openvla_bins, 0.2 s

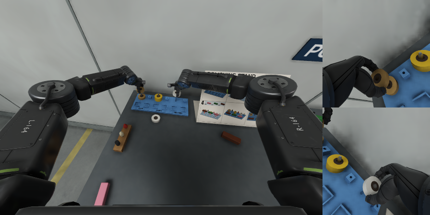R 104 -97 710, -2 65 76, -1 -76 65, 45, tips 13 9 105, 20 67 105, 6 67 105, -9 36 47, -19 35 42. L -141 -124 734, 3 64 77, -11 77 -63, 45, tips 12 -11 104, 19 -68 106, 6 -69 105, -8 -36 47, -18 -35 43. Base. Head 0 48. Camera 558, 0 -67 -75

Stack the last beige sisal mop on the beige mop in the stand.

128 132 133 128 128 128 95 128 128 128 128 128 128 128 128 128 128 128 128 128 128 128 128 131 132 128 128 128 95 128 128 128 128 128 128 128 128 128 128 128 128 128 128 128 128 128 128 128 128
